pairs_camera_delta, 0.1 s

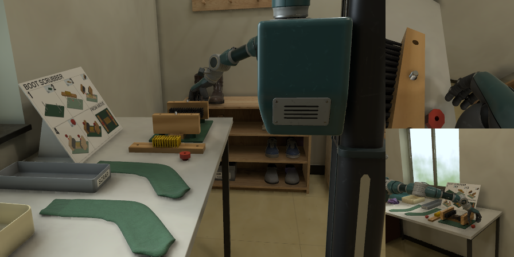R 28 -91 1613, 4 96 27, -77 -15 63, 47, tips 15 15 124, 21 78 126, 4 78 125, -12 78 121, -28 80 109. Base. Camera 1176, -5 -96 -27

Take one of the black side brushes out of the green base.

position x=-4 y=-41 z=-15 rotation rx=-0.1 ry=+2.7 rz=+1.4 grip=+1 thumb thumb_x=+0 thumb_y=+0 thumb_z=+0 index index_x=+0 index_y=+0 index_z=+0 middle middle_x=+0 middle_y=+0 middle_z=+0 ring ring_x=+0 ring_y=+0 ring_z=+0 little little_x=+0 little_y=+0 little_z=+0 | base forward=+0 left=+0 turn_left=+0.0
